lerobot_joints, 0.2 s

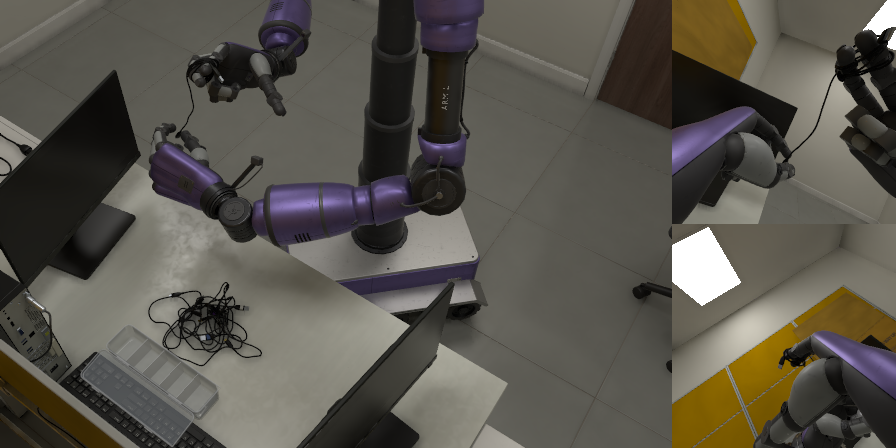R joints 16 19 -75 95 43 38 41, 444 224 1179, 0 99 14, 83 -8 55, 168, tips 26 -18 216, 42 188 217, 11 184 219, -17 71 115, -37 68 105. L joints -3 22 -12 87 121 -48 -45, 610 161 1000, -1 -95 -31, -91 14 -39, 0, tips 26 -72 218, 36 -111 219, 4 -76 130, -17 -71 116, -37 -68 104. Torso joints 765. Camera 471 1529 2286, -12 -62 -78, -98 17 2
{"right_j1.pos": 16.3, "right_j2.pos": 18.7, "right_j3.pos": -75.2, "right_j4.pos": 94.9, "right_j5.pos": 43.4, "right_j6.pos": 38.3, "right_j7.pos": 40.6, "right_grip.pos": 100, "right_thumb_x.pos": 26.0, "right_thumb_y.pos": -18.3, "right_thumb_z.pos": 216.2, "right_index_x.pos": 42.1, "right_index_y.pos": 187.7, "right_index_z.pos": 216.5, "right_middle_x.pos": 10.9, "right_middle_y.pos": 184.1, "right_middle_z.pos": 218.9, "right_ring_x.pos": -17.3, "right_ring_y.pos": 70.5, "right_ring_z.pos": 115.3, "right_little_x.pos": -37.1, "right_little_y.pos": 68.4, "right_little_z.pos": 104.5, "left_j1.pos": -3.0, "left_j2.pos": 22.5, "left_j3.pos": -12.2, "left_j4.pos": 86.6, "left_j5.pos": 120.9, "left_j6.pos": -48.2, "left_j7.pos": -44.5, "left_grip.pos": 0, "left_thumb_x.pos": 26.4, "left_thumb_y.pos": -72.1, "left_thumb_z.pos": 217.6, "left_index_x.pos": 35.7, "left_index_y.pos": -111.4, "left_index_z.pos": 219.0, "left_middle_x.pos": 3.6, "left_middle_y.pos": -76.2, "left_middle_z.pos": 129.9, "left_ring_x.pos": -17.2, "left_ring_y.pos": -70.5, "left_ring_z.pos": 116.0, "left_little_x.pos": -37.0, "left_little_y.pos": -68.4, "left_little_z.pos": 104.3, "t1.pos": 765.4}

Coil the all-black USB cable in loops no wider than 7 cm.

{"right_j1.pos": 16.3, "right_j2.pos": 18.7, "right_j3.pos": -75.2, "right_j4.pos": 94.9, "right_j5.pos": 43.3, "right_j6.pos": 38.3, "right_j7.pos": 40.6, "right_grip.pos": 100, "right_thumb_x.pos": 26.0, "right_thumb_y.pos": -18.3, "right_thumb_z.pos": 216.3, "right_index_x.pos": 43.8, "right_index_y.pos": 191.1, "right_index_z.pos": 214.5, "right_middle_x.pos": 10.0, "right_middle_y.pos": 184.6, "right_middle_z.pos": 218.9, "right_ring_x.pos": -17.7, "right_ring_y.pos": 69.8, "right_ring_z.pos": 115.3, "right_little_x.pos": -37.3, "right_little_y.pos": 68.5, "right_little_z.pos": 104.0, "left_j1.pos": -3.0, "left_j2.pos": 22.5, "left_j3.pos": -12.2, "left_j4.pos": 86.7, "left_j5.pos": 120.9, "left_j6.pos": -48.1, "left_j7.pos": -44.5, "left_grip.pos": 0, "left_thumb_x.pos": 27.0, "left_thumb_y.pos": -79.8, "left_thumb_z.pos": 214.9, "left_index_x.pos": 35.8, "left_index_y.pos": -107.2, "left_index_z.pos": 217.4, "left_middle_x.pos": 2.6, "left_middle_y.pos": -75.7, "left_middle_z.pos": 126.0, "left_ring_x.pos": -17.2, "left_ring_y.pos": -70.5, "left_ring_z.pos": 112.5, "left_little_x.pos": -37.0, "left_little_y.pos": -68.4, "left_little_z.pos": 101.8, "t1.pos": 765.4}
